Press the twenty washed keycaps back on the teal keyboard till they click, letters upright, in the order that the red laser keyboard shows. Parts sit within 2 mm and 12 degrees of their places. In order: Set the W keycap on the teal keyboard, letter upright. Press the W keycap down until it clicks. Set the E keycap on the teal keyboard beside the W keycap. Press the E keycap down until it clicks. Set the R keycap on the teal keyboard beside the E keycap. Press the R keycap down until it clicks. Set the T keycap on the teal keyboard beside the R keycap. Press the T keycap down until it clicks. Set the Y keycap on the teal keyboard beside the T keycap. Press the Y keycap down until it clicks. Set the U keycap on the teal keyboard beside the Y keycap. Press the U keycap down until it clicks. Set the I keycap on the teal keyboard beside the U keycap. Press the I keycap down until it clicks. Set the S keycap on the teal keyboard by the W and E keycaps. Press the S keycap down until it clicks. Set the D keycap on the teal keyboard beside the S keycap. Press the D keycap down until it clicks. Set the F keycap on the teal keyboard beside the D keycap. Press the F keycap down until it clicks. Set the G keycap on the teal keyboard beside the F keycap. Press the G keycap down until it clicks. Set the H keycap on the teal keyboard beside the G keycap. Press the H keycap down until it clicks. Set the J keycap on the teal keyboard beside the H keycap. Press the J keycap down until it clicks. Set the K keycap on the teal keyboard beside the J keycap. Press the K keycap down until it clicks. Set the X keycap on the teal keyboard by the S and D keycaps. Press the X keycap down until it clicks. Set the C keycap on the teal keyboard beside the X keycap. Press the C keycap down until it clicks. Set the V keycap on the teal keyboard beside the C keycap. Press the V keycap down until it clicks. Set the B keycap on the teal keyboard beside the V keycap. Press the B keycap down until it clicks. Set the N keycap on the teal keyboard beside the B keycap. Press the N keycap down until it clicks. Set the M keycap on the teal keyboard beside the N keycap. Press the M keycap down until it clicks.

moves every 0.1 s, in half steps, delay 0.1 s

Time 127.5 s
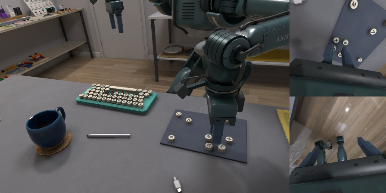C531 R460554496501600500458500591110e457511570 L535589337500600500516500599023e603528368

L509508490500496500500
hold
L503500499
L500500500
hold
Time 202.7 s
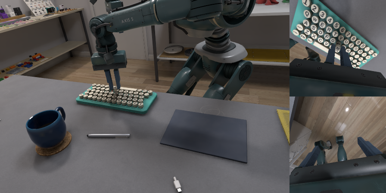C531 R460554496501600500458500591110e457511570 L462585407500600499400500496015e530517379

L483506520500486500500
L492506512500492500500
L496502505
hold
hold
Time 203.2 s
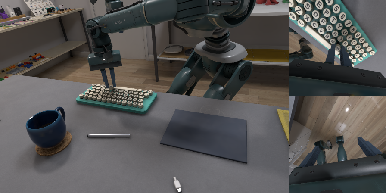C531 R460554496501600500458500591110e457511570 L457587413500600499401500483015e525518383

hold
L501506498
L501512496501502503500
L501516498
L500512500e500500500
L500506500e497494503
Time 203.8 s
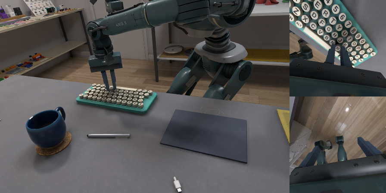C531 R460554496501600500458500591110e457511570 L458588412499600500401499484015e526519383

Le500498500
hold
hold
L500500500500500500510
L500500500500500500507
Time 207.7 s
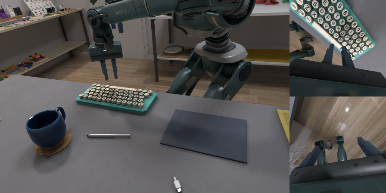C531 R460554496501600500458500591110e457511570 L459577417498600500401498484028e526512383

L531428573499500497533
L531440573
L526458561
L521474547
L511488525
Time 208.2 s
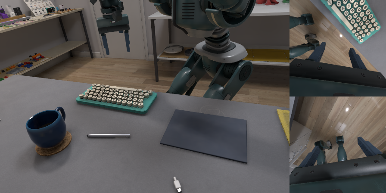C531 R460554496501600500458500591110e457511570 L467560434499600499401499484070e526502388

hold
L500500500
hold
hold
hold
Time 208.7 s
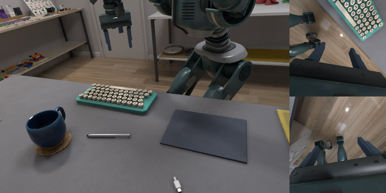C531 R460554496501600500458500591110e457511570 L468558438499600499401499484070e525501389

hold
hold
hold
hold
hold
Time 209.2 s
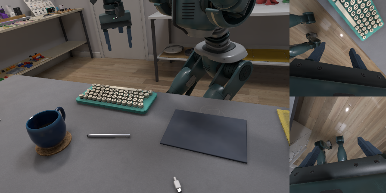C531 R460554496501600500458500591110e457511570 L468558438499600499401499484070e525501389

done
